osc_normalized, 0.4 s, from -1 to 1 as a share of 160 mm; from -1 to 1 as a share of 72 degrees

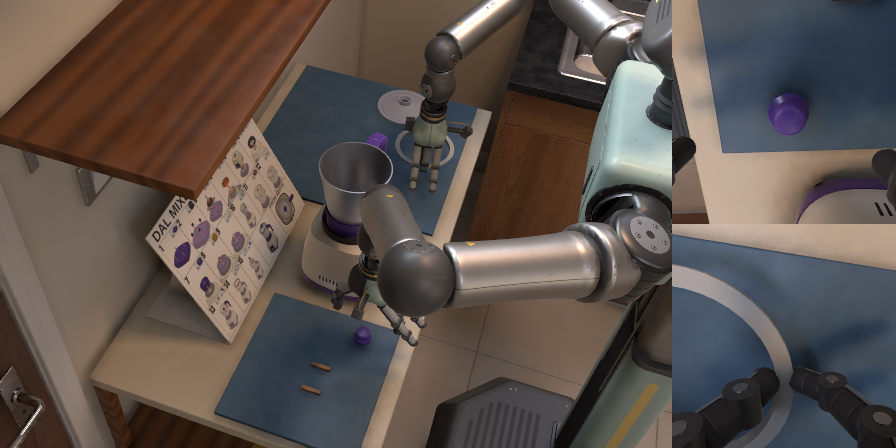R 460 -288 67, 0 -1 -100, -22 98 -1, 4, tips 0 -12 145, 23 83 144, 0 10 147, -23 86 142. L 451 205 91, 1 -1 -100, 99 -12 1, 110, tips 0 65 145, 23 -103 129, 0 -63 147, -23 -103 129. Base. Camera 289 1053 1291, 18 -65 -74, -95 -32 5

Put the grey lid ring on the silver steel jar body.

[0.029, 0.369, 0.593, -0.001, 0.001, 0.140, 1.00, 0.000, 0.000, 0.000, 0.000, 0.000, 0.000, 0.000, 0.000, 0.000, 0.000, 0.000, 0.000, 0.000, 0.000, 0.000, 0.000, 0.000, 0.000, -0.32, 0.000, -0.043, 0.002, 0.000, 0.000, 0.000, 0.000, 0.088, 0.000, 0.000, 0.000, 0.000, 0.000, 0.000, 0.000]
